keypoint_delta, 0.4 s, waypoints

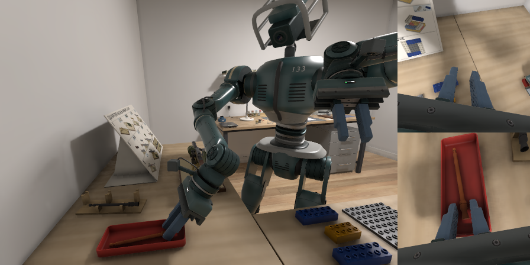R -84 324 364, -64 76 -14, -22 -1 98, 22. L 280 95 323, -26 70 -67, -93 0 37, 22. Base. Camera 345, -1 24 97, 100 4 0

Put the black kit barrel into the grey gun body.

R489459508499500503501500503 L500500500 B500500500
